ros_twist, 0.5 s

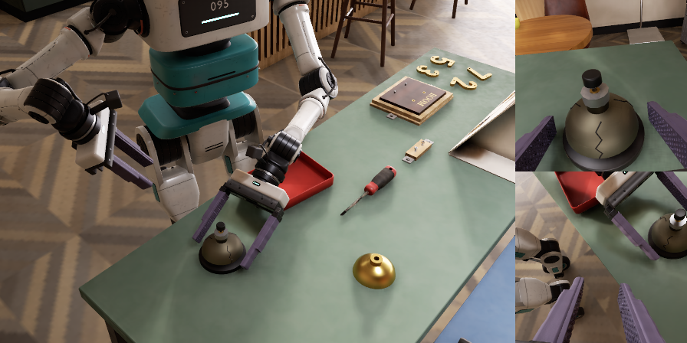R 397 -319 1006, -2 54 -84, 85 -44 -30, 44. L 556 -234 873, 34 -82 -47, -92 -38 0, 116. Base. Camera 1235 -550 1677, -67 40 -63, 52 85 -1

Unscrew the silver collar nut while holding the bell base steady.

right_twist: {linear: {x: 0.098, y: 0.127, z: -0.037}, angular: {x: -0.03, y: 0.13, z: 0.11}}
right_gripper: {position: 0.044}
left_twist: {linear: {x: 0.000, y: 0.000, z: 0.000}, angular: {x: 0.00, y: 0.00, z: 0.00}}
left_gripper: {position: 0.116}
cmd_vel: {linear: {x: 0.000, y: 0.000}, angular: {z: 0.000}}
